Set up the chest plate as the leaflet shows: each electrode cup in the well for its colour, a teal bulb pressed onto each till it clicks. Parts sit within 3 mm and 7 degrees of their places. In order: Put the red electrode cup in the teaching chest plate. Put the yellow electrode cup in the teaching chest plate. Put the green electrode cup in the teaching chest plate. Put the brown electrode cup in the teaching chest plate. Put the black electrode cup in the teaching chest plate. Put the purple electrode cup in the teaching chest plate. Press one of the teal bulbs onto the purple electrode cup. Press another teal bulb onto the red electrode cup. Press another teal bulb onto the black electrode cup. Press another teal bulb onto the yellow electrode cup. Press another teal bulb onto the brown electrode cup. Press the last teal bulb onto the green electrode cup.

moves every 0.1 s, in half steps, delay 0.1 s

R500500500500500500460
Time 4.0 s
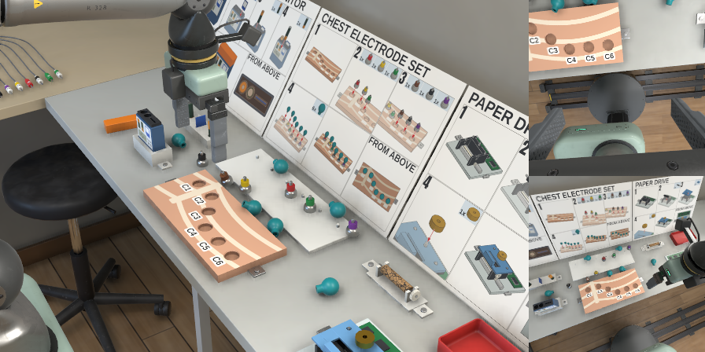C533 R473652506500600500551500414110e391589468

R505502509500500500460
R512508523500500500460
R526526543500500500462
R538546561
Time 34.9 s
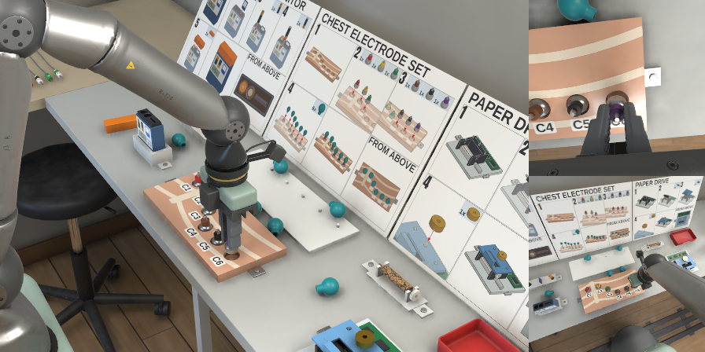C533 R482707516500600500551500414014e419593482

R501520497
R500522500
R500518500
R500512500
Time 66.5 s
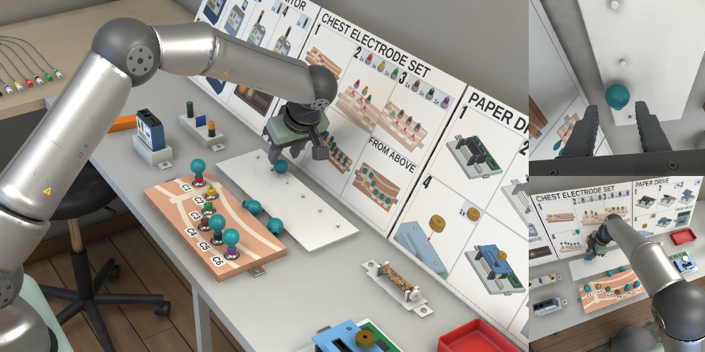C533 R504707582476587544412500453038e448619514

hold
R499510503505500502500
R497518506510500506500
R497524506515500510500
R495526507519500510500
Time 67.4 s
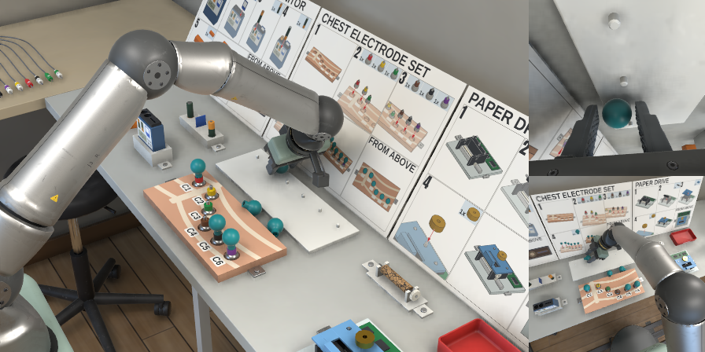C533 R503714584470577556412500453038e454623511

hold
hold
R502500499500500500484
hold
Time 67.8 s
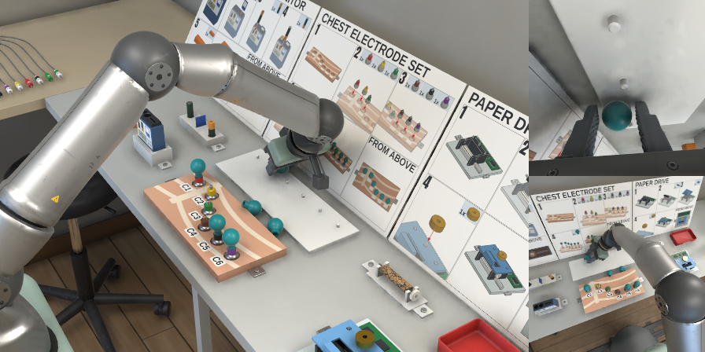C533 R503714585469577557412500453038e455623511

hold
hold
R497498499499500498500
R493488495494498497500
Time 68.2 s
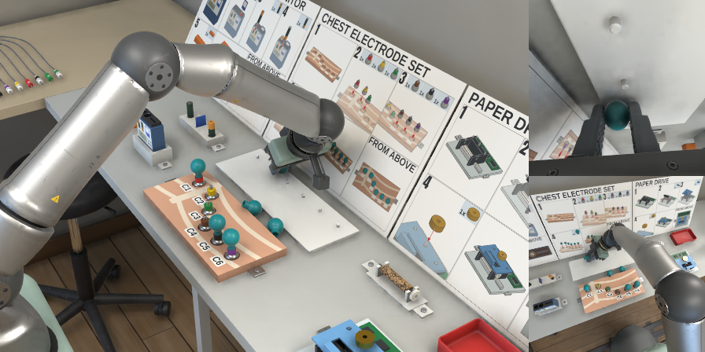C533 R503714584470577557412500453024e455623511

R485478490486494492500
R473476480472486481500
R460478469458480473500
R457480467451478468500
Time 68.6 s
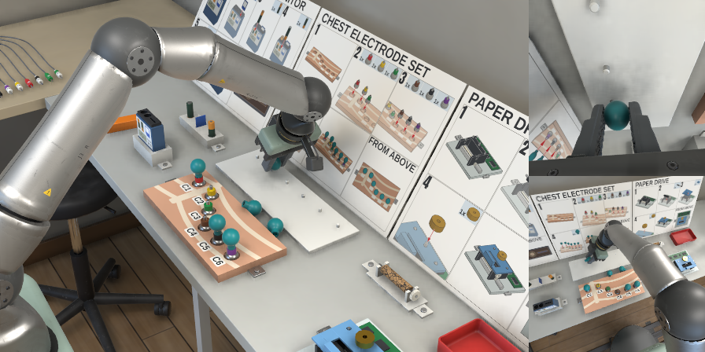C533 R499710581474588541416501446024e448618513

R458482466451478465500
R462484468452478462500
R464484467453478460500
R463486470455478456500
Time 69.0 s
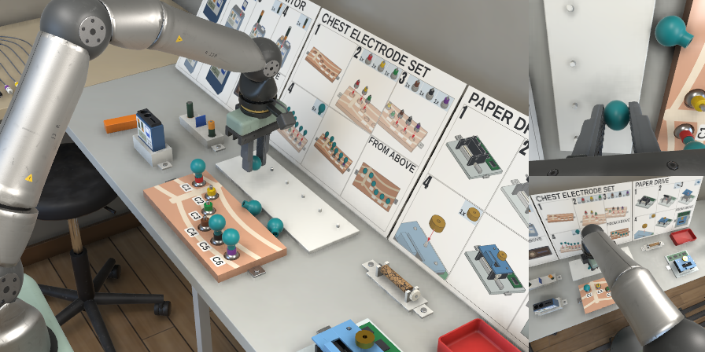C533 R490706574497600504426500433024e430611518

R463486470457476455500
R463484470459476454500
R460484469460478451500
R457486467464478451500
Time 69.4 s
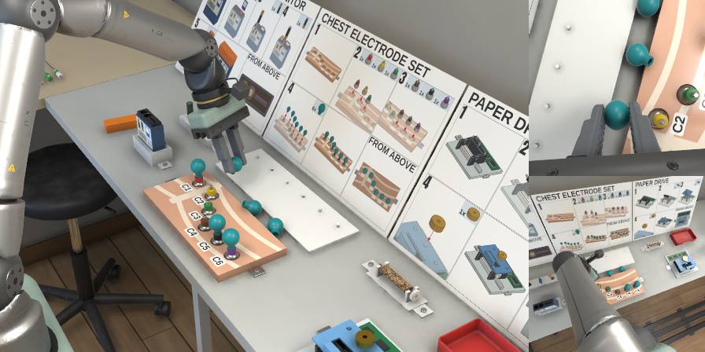C533 R481703567532592476439500421024e411607522

R455490468468478454500
R465498474476486465500
R478508485486492478500
R491510491
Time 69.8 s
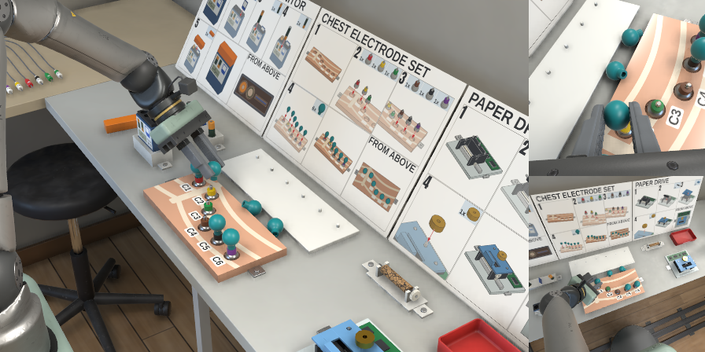C533 R473701561560571465450500413025e394606523

hold
R500500500500500500500
hold
R500500500500500500490
R499506498
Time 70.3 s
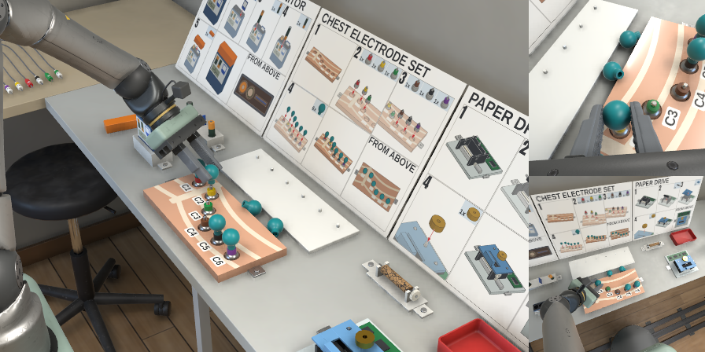C533 R472702560563569464451499413027e392606524

R497510499502500499500
R498514501
R498516501
R500516500
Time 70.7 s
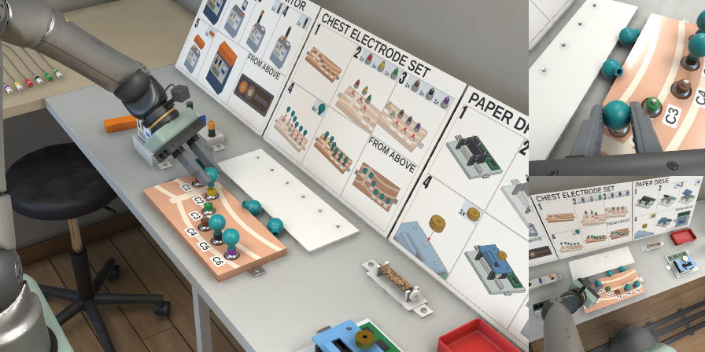C533 R472704560563569465451500413026e391607525

R500514500
R500514500
R500516500
R500516500
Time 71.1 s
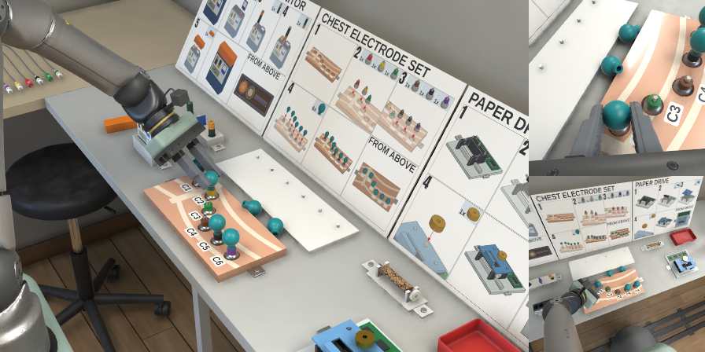C533 R472706560563569464451500413027e391608527

R500514500
R500504500
R500492500
R500490500
hold
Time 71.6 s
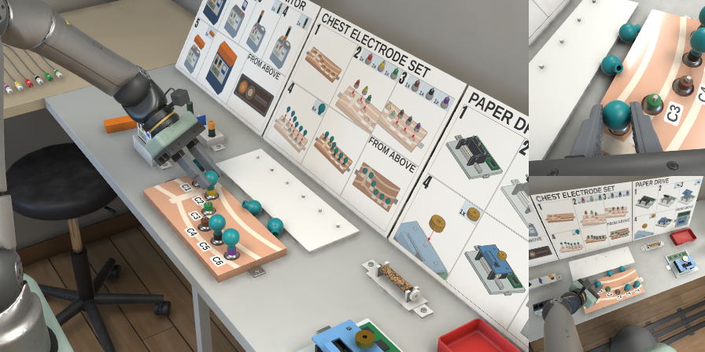C533 R472705560563569465451500413027e391608526

hold
R500504500
R500508500
R500508500
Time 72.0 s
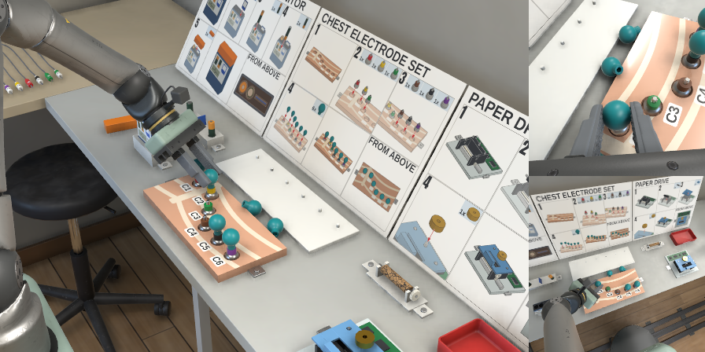C533 R472705560563569465451500413027e391607525

hold
hold
R500500500500500500511
hold
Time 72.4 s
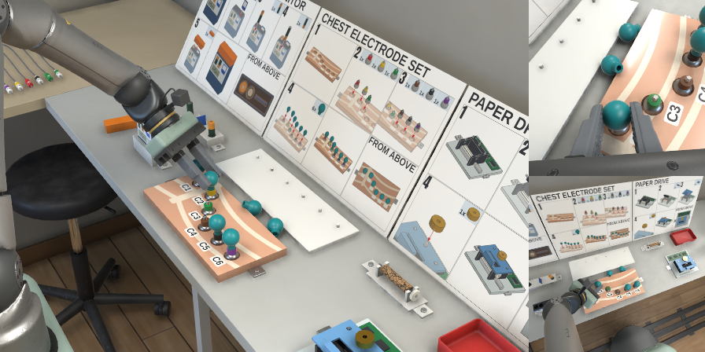C533 R472706560563569465451500413027e391608526

hold
hold
R500498500
R496486502501498502500
R495472503501494506500
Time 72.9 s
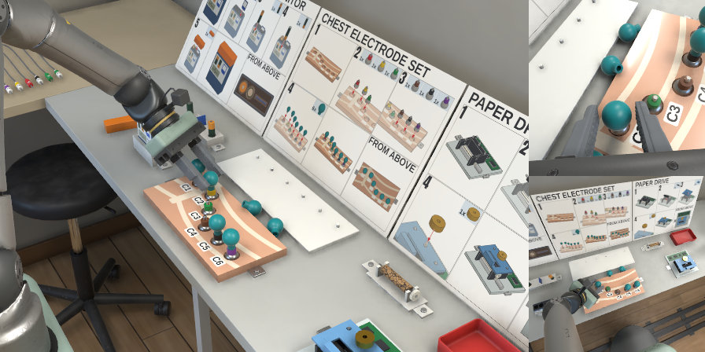C533 R472705560563569465451500413038e391608526

R511474499504480520500
R530486493509468534500
R534494488509464541500
R531498490504464541500
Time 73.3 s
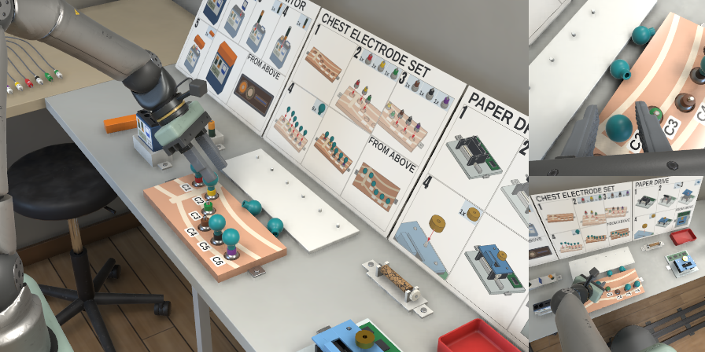C533 R475701559554582479467497405038e397601516

R527500492503466539500
R525500491500466538500
R526502490495466541500
R528504489493464542500
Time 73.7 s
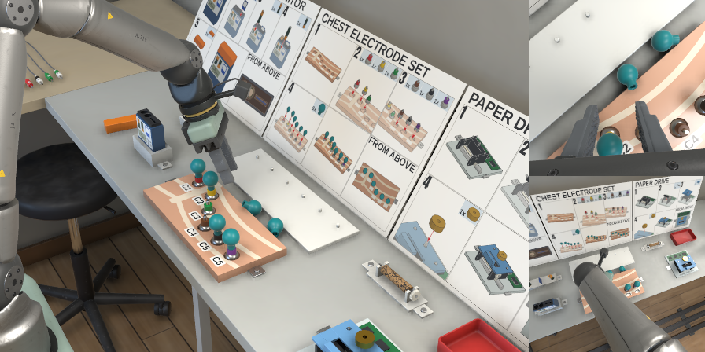C533 R481701557530595491495492400038e409598507

R530508488489462542500
R529510486485462544500
R529518486481464545500
R528524485480466538500
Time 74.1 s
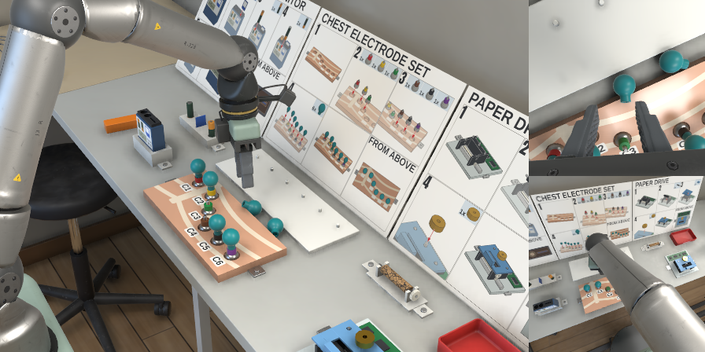C533 R488703554500599486527486405038e423603510

R518526490483474527500
R508520493489484517500
R501510497493492508500
R502504499
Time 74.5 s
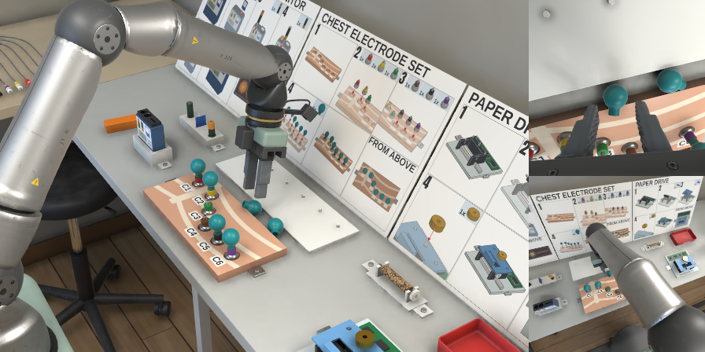C533 R491707552485595474546483413038e435612517

hold
R500500500
R500502500
R498518496
R497532495
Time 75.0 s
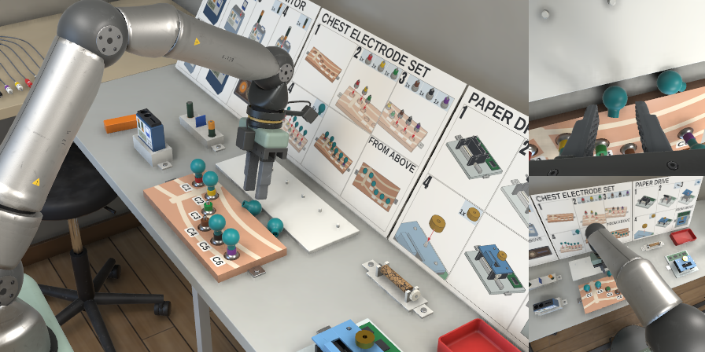C533 R491708552485595473546483413038e436613517

R495532496
R495526496
R498516496
hold
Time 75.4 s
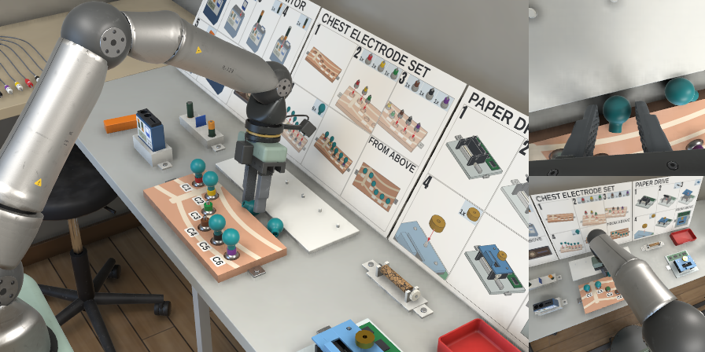C533 R490715551485595473546482413038e437614518

hold
R500498500500498500486
hold
hold
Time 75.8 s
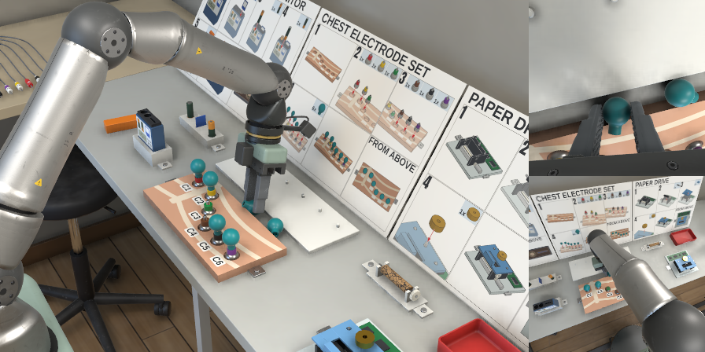C533 R490715551485595473547482413027e437614518

hold
R501498502502502499500
R500488504504504498500
R500478509506508494500
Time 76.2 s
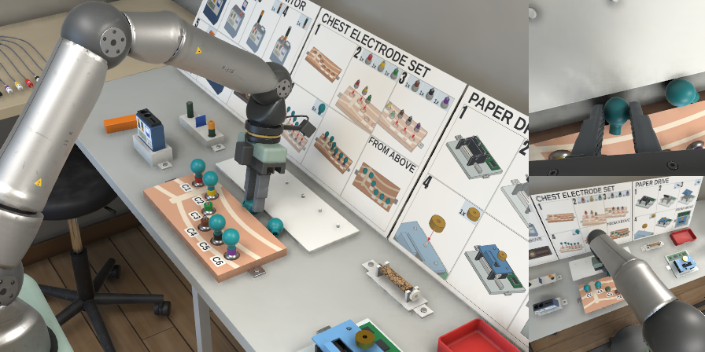C533 R490714551485595474546483413025e437614518

R499478528511518483500
R498484547517530473500
R497492554518538467500
R500496550519540464500
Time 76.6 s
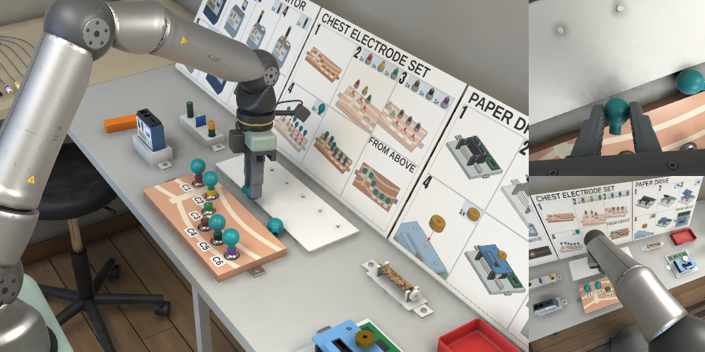C533 R490710559497599485527486405025e432610516

R499498548516540462500
R498498547513540461500
R499500548507540459500
R501502547506540460500
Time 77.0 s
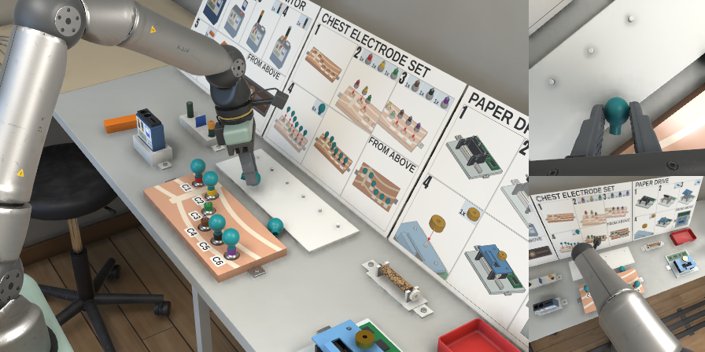C533 R490710569523597493493494400025e421608519

R499508544502534467500
R499510535500528475500
R501512522500516484500
R500514509500506491500
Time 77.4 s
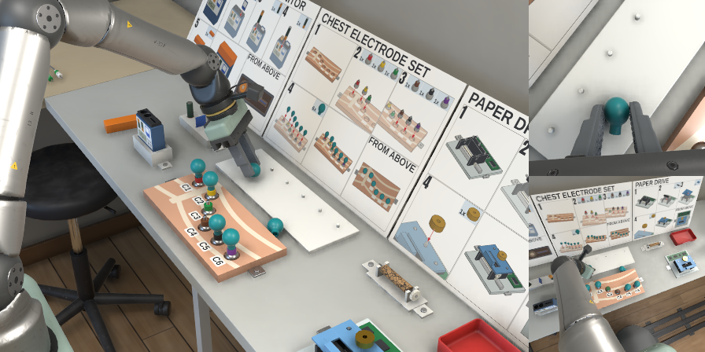C533 R490712578541590486469500405025e410613531

hold
R500504500
hold
hold
R500502500500500500516
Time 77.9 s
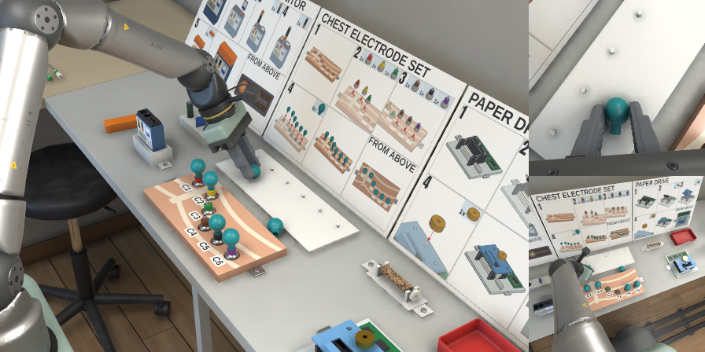C533 R490713579543589486468500405026e409615533

hold
hold
hold
R500500500501502506500
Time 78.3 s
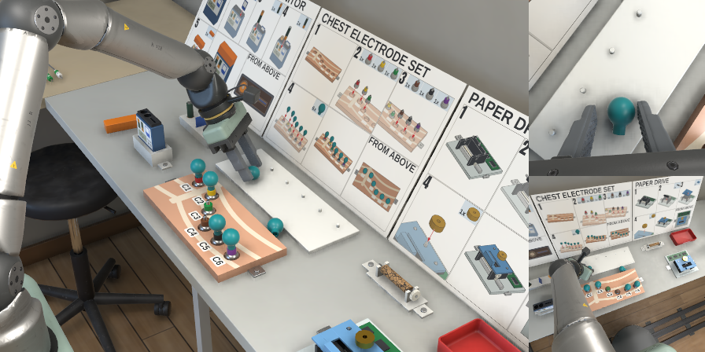C533 R490713579544589485468500405042e409615533

R500500500503504514500
R500500500510504526500
R497500499516506541500
R499500498519510551500
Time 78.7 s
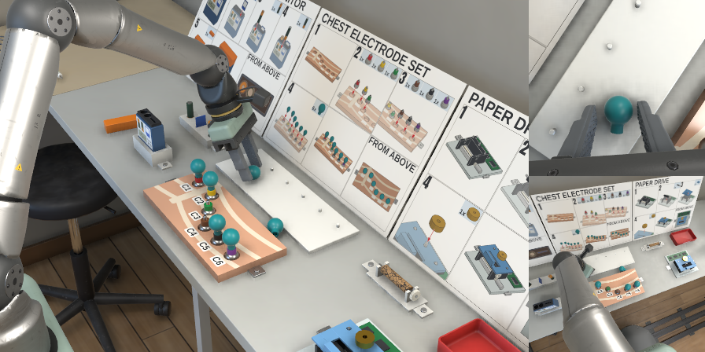C533 R490713579529595489465500406042e414614531

R498500501522510556500
R496500502524510557500
R496498502527510558500
R497498504529510557500
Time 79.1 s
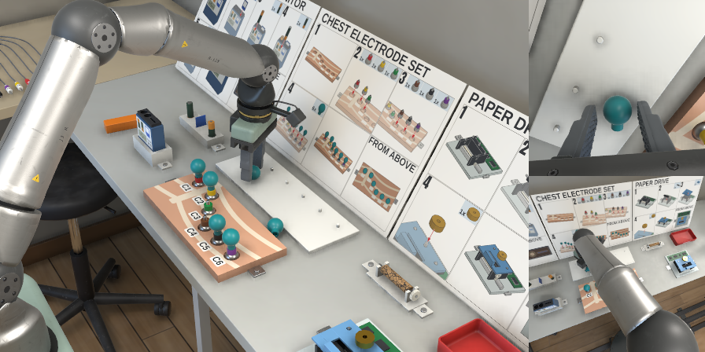C533 R489713579487599505458499409042e432615524

R499498503527510554500
R498498501524508544500
R498498501517506532500
R498498501511504519500
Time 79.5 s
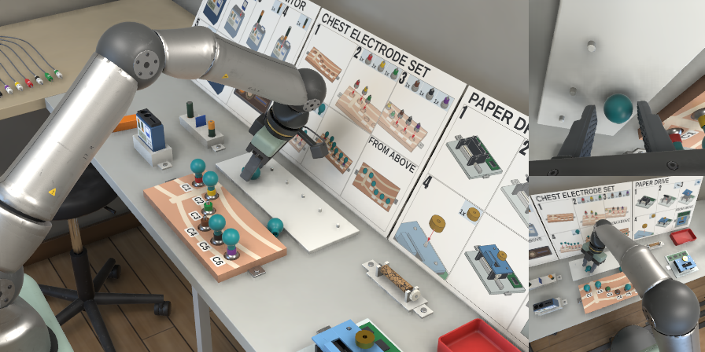C533 R489713579455586525452500412042e448622517

hold
R502502499501500502500
R500502500
hold
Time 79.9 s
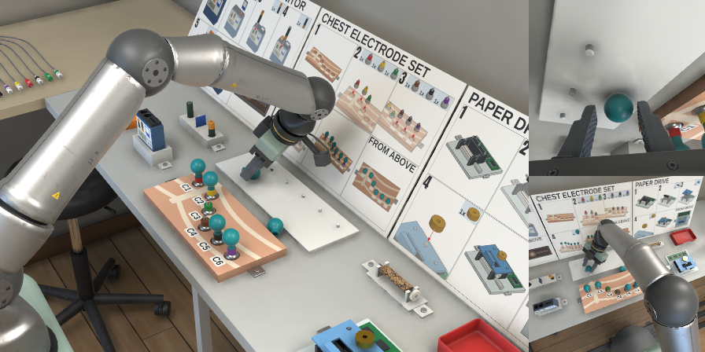C533 R489713580450582528451500413042e452624516

R499500498499500498496
R501504497496500493500
R501508497495502491500
R501510497495502491500
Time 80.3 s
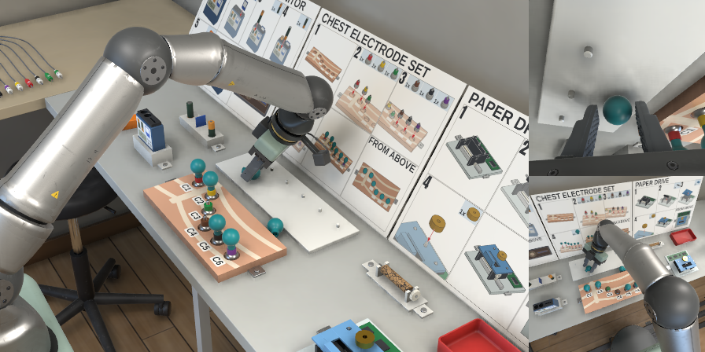C533 R489713579453584527451500413038e451623516

R503508496495502491500
hold
hold
hold
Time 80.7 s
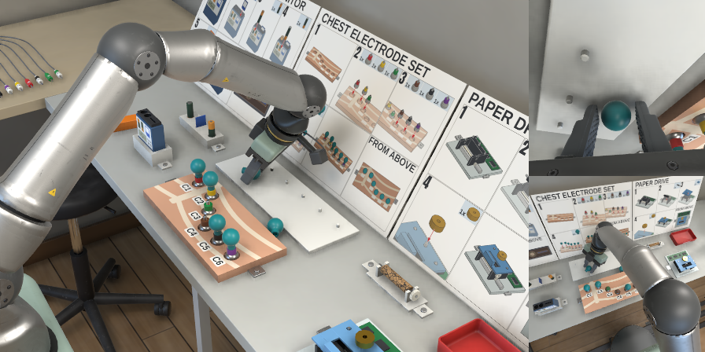C533 R489714579457587525450500414038e449622517

R500498500500500500484
hold
R500500500
hold
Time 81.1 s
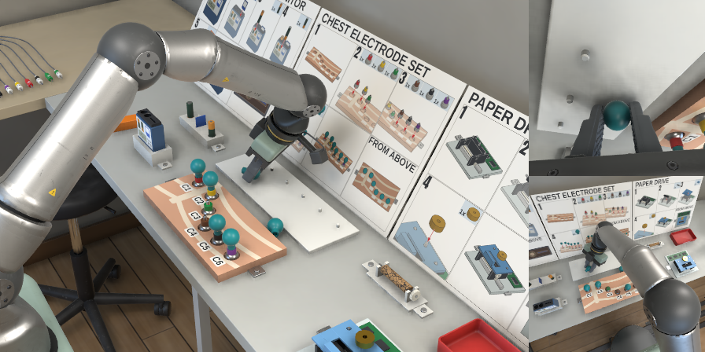C533 R489714579457587525450500414025e449622517

R500492500498500496500
R499476498495500491500
R495458487489500481500
R488446470479500466500
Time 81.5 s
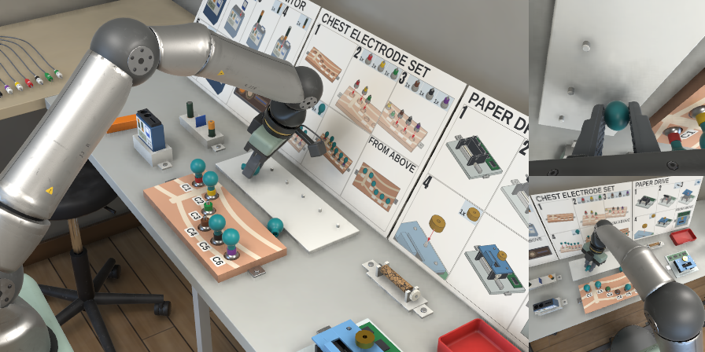C533 R489711578462589523450500414024e447620517

R481446456472500454500
R477458446469498448500
R476470440469498447500
R474480436468500445500
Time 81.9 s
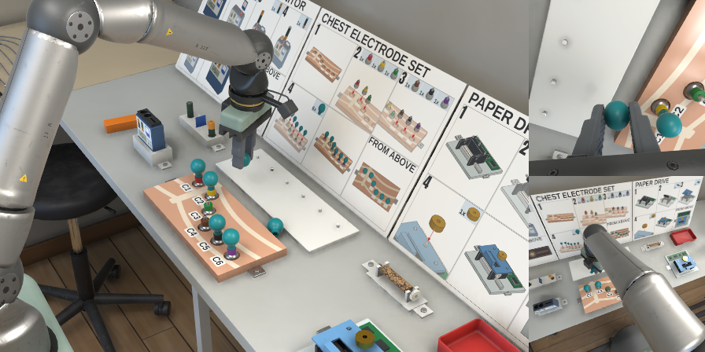C533 R485700568495600503450500413024e427606513

R474486436468500445500
R474490436468500445500
R473492435468500445500e424484489
R473496433468498445500
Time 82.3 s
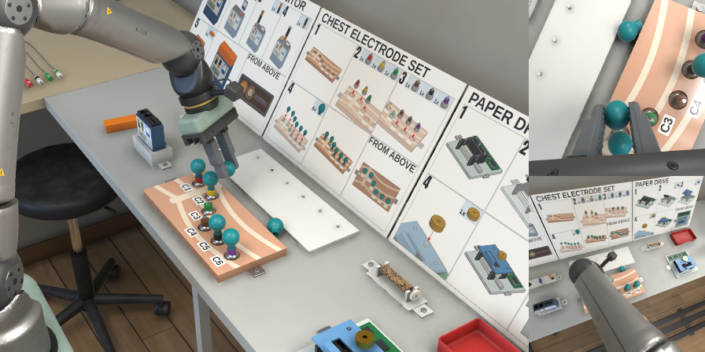C533 R479697554536591480450500413024e408598508

R470500432469500447500
R469508430471500447500
R476516443476500456500
R485524465485500472500
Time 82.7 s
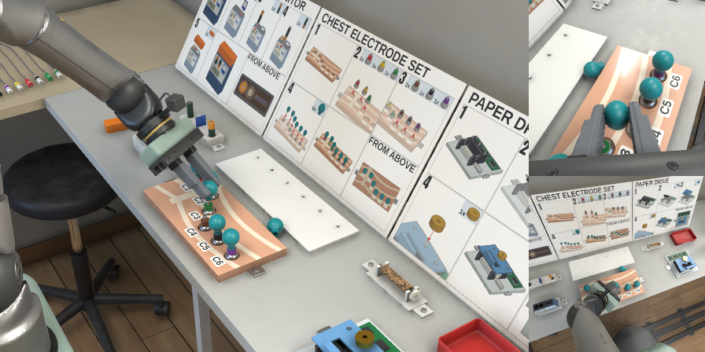C533 R472698539567564463451500413024e394597508

R494522485491500487500
R497512495
hold
hold
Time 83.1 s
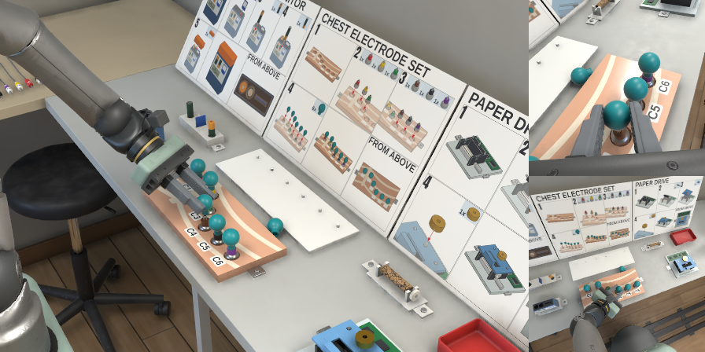C533 R471702536573555459451500413026e390601515

hold
R500504500500500500490
R497510499
R497514499
R500516500
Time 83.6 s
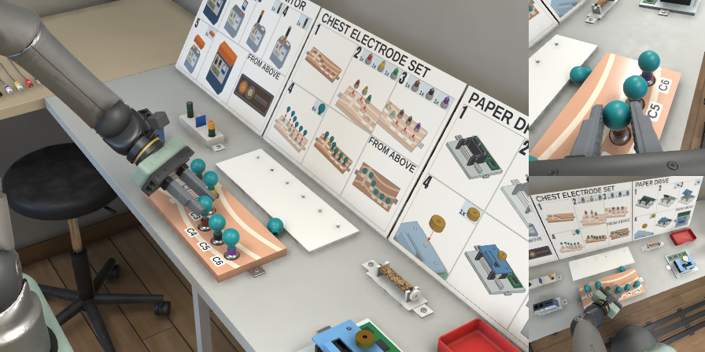C533 R471703535572555459451500413026e390601516

R500514500
R500512500
R500514500
R500516500
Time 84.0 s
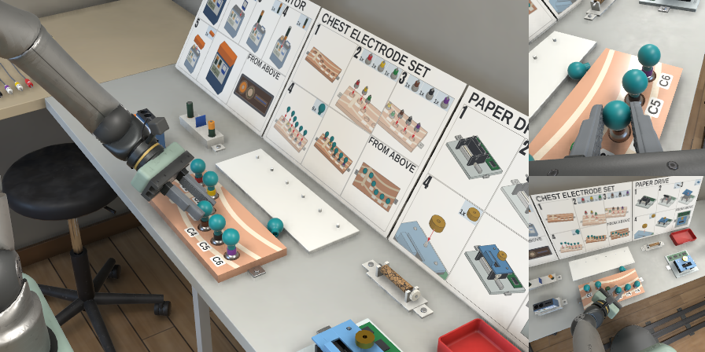C533 R471705535573555459451500413027e389603518

hold
R500512500
R500502500
R502492499
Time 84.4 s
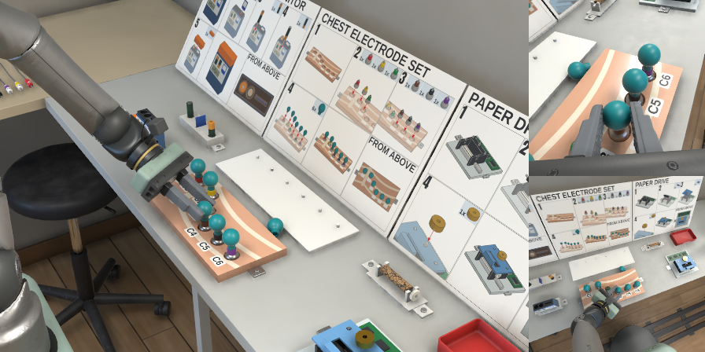C533 R470705536573554459451500413027e389603519

R502490499
hold
hold
hold
R500506500
